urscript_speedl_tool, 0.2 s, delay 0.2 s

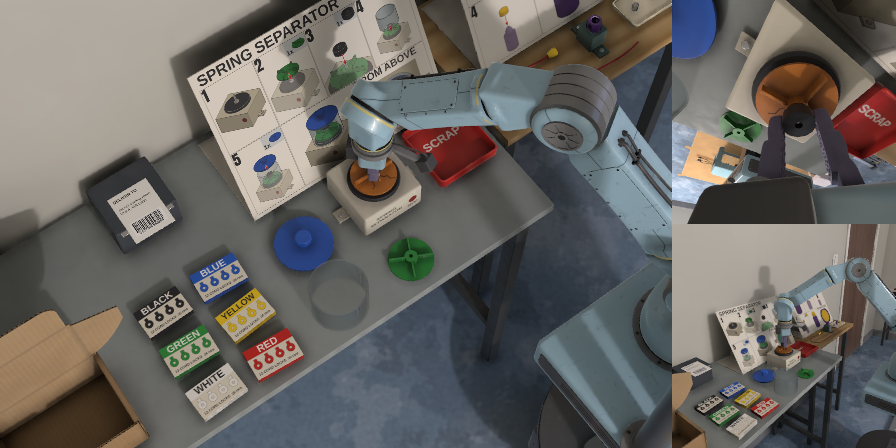R -3 1635 930, 0 100 -1, 16 1 99, 26. Camera 2521, -4 89 45, 100 4 0

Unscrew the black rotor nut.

speedl(in_tool([-0.024, 0.009, 0.000, 0.04, 0.00, -2.08]), a=5)
rq_move(254)
